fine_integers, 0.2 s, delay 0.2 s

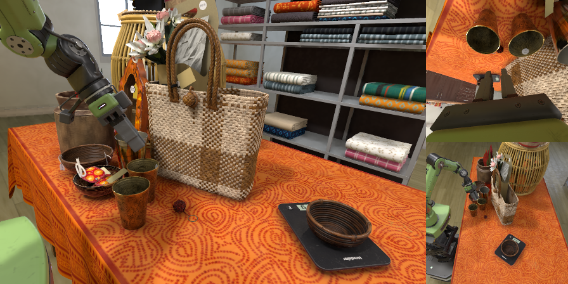R 325 263 194, 49 -29 -82, 32 94 -14, 20. Camera 180 -266 405, 52 78 -35, 84 -54 6
32528,26283,19420,3621,25344,-3107,2019

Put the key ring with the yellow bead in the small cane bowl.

26786,35010,17541,2516,24909,-3575,2019
